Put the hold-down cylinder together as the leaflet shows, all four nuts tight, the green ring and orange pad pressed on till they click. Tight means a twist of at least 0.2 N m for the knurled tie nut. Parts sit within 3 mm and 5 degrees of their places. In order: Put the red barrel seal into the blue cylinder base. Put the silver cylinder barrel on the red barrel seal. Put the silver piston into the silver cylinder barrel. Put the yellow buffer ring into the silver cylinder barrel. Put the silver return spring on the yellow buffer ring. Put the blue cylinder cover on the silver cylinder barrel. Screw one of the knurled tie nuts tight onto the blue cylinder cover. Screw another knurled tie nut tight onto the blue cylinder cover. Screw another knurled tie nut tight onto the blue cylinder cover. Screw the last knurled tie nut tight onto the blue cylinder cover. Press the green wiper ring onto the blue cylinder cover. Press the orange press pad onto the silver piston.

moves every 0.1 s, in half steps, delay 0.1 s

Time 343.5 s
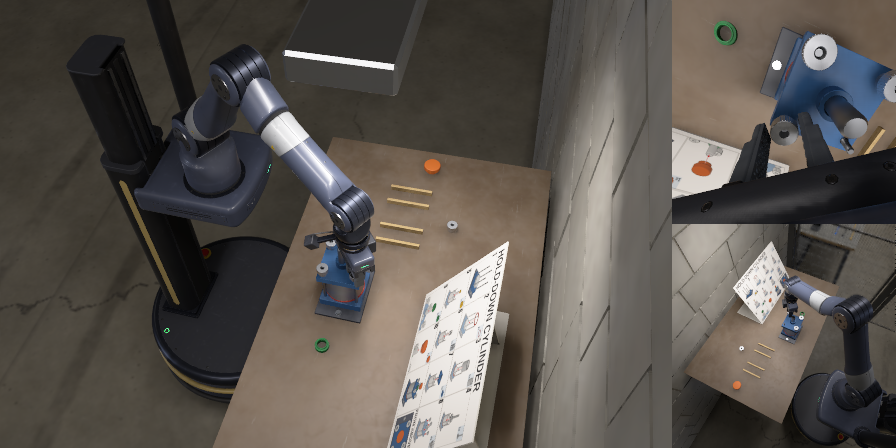C551 R497800456500600501451500587032e444703509

R499500499500394500500
R497500500499396499500
R499498501499394499500
R499498501500394500500
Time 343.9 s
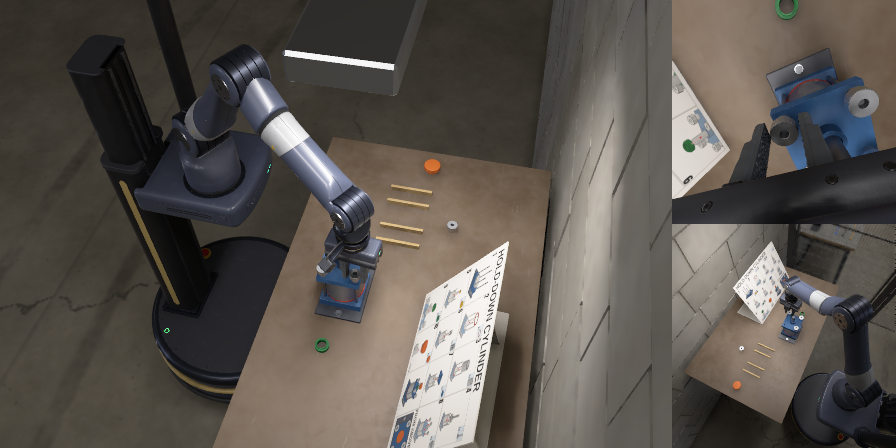C551 R497800456500600501406500535032e444703509

R500498500500410500500
R499498501500452500500
hold
R499500501501498499500
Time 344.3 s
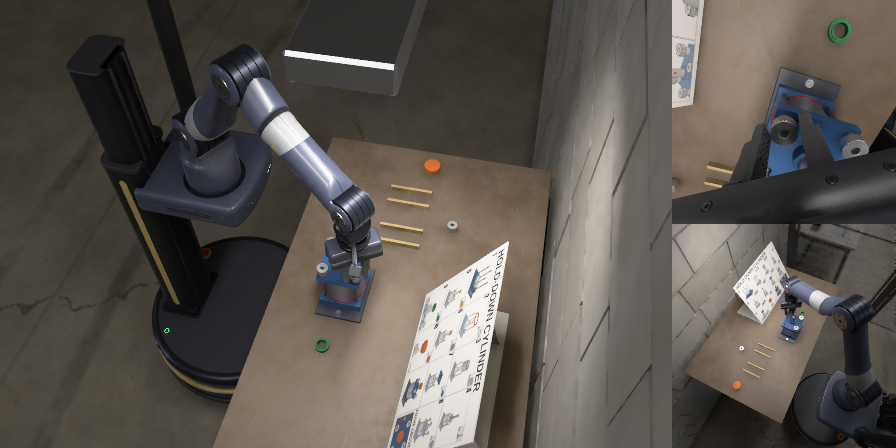C551 R497800456500600500406500466032e444703509

R497500500500500497488
hold
R499498501
hold
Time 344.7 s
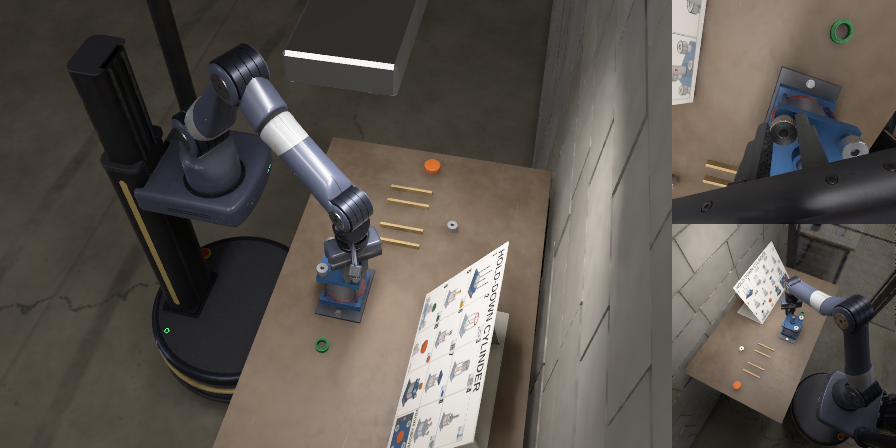C551 R497800456501600500406501465025e444703509

R499498501500516500500
R497498500501558501500
R497498500501592501500
R497498500500606503500
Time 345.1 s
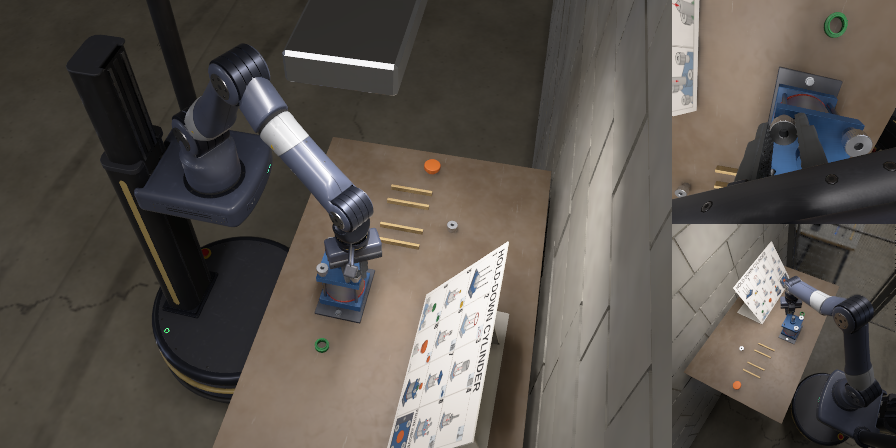C551 R497800456501600501401501484025e444703509

R497498500500606503500
R497498500501604501500
R497498500501606501500
R497498500501608501500
